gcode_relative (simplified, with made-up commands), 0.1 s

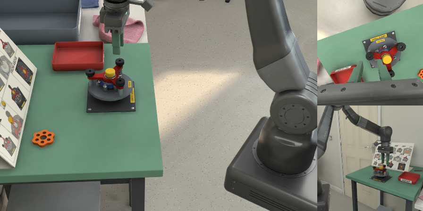R 581 9 986, 0 0 -100, -39 92 0, 34. Base. Camera -81 912 1705, 38 -66 -64, -85 -52 3

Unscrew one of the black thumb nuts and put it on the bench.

G91 G1 X-1.2 Y-0.7 Z-11.5 A0.0 B0.1 C-0.5 S34.0
